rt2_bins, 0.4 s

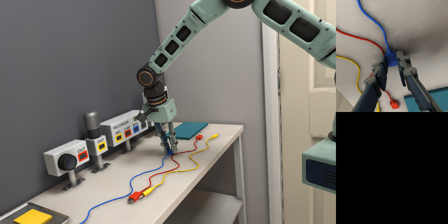R 540 226 29, 10 -22 -97, 92 39 0, 19. Camera -178 712 360, 80 -55 -23, -59 -80 -13

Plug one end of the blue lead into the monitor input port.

0 131 125 149 127 129 144 255
